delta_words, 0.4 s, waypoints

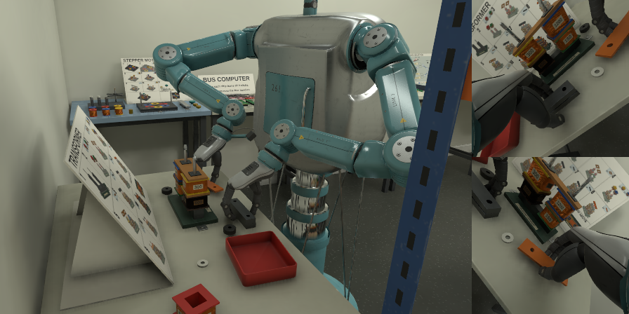R -80 430 977, -3 100 -2, -80 -3 -60, 25, tips 15 26 124, 21 65 125, 4 66 126. L 22 436 806, -3 100 -1, 92 3 38, 44, tips 15 -15 124, 21 -75 126, 4 -74 125. Base. Camera 451, 1 34 94, 100 -2 0

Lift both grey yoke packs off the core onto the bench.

R right 0 close 15t502515496i500491498m500494498 L up 14 tipaway 0 close 2t500498501i500500500m500500500 B500500500
